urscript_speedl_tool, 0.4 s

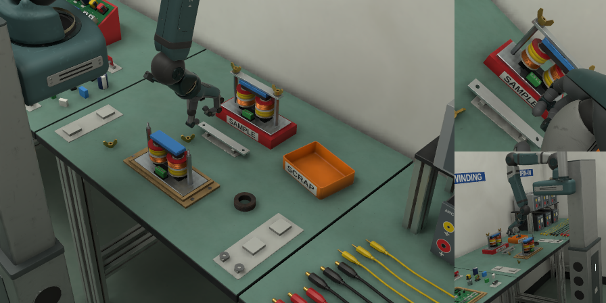R -63 1031 1409, 1 100 -3, 73 1 68, 23, tips 17 21 107, 17 73 107, 6 44 74. Base. Camera 1136, 0 62 78, 100 1 0

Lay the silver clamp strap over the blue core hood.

speedl(in_tool([0.004, 0.105, 0.122, -0.02, -0.01, 0.01]), a=5)
rq_move(195)
set_thumb([0.000, 0.000, 0.000])
set_index([0.000, 0.000, 0.000])
set_middle([0.000, 0.000, 0.000])
set_base([0.000, 0.000, 0.000])
